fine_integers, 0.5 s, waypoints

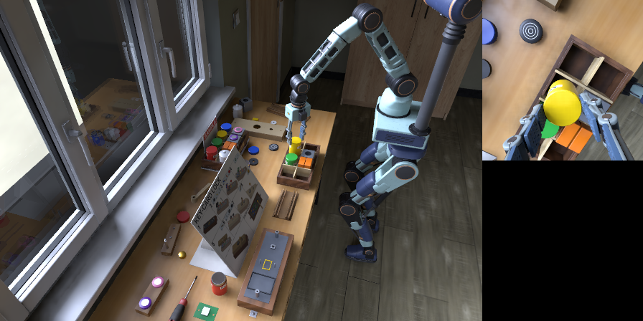R 434 227 151, -1 0 -100, -71 -70 1, 53. Base. Camera 214 1586 1214, 26 -71 -66, -95 -31 -3
43446,22657,15062,28940,-12123,-67,5314,0,0,0

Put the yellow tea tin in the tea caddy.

43497,22607,10797,28945,-12126,-48,4387,13,-6,1
